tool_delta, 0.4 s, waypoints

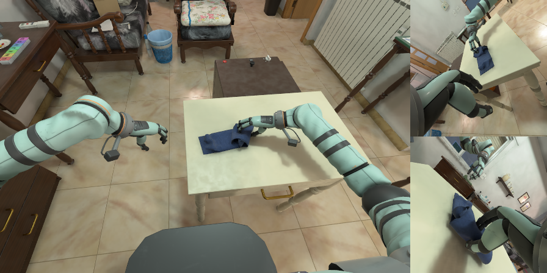R 161 533 374, -41 91 8, -89 -42 18, 33, tips 13 16 104, 17 61 105, 4 62 105. L -150 457 275, 0 100 0, -84 0 -54, 40, tips 12 -13 105, 18 -66 106, 3 -66 105. Base. Head -6 49. Camera 1354, 1 83 55, 100 -1 0

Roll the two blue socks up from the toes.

R500500503500500500489t500505500i500493500m500493500 L500500500500500500499t500500500i500500500m500500500 B500500500
